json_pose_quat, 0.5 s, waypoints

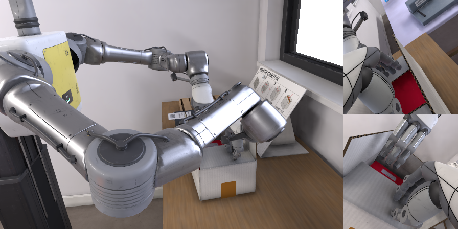R 628 -160 944, 0 26 -97, -4 96 26, 15, tips 16 36 134, 25 66 135, 6 69 136, -11 67 131. L 549 -41 981, 0 0 -100, -4 100 0, 104, tips 8 16 131, 25 -112 135, 7 -113 135, -12 -113 132. Base. Camera 429 -822 1365, 3 92 -38, 99 -7 -9
{"right": {"position": [0.628, -0.160, 0.944], "rotation": [0.000, -0.020, 0.991, 0.132], "gripper": 0.015, "thumb": [0.016, 0.036, 0.134], "index": [0.025, 0.066, 0.135], "middle": [0.006, 0.069, 0.136], "ring": [-0.011, 0.067, 0.131]}, "left": {"position": [0.549, -0.041, 0.981], "rotation": [0.000, 0.018, -1.000, -0.002], "gripper": 0.104, "thumb": [0.008, 0.016, 0.131], "index": [0.025, -0.112, 0.135], "middle": [0.007, -0.113, 0.135], "ring": [-0.012, -0.113, 0.132]}, "base": [0.000, 0.000, 0.000]}

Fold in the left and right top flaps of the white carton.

{"right": {"position": [0.628, -0.159, 0.930], "rotation": [-0.001, -0.020, 0.991, 0.132], "gripper": 0.017, "thumb": [0.016, 0.033, 0.135], "index": [0.025, 0.067, 0.135], "middle": [0.006, 0.066, 0.135]}, "left": {"position": [0.550, -0.068, 0.946], "rotation": [0.000, 0.018, -1.000, 0.001], "gripper": 0.092, "thumb": [0.010, 0.003, 0.135], "ring": [-0.012, -0.113, 0.131]}}
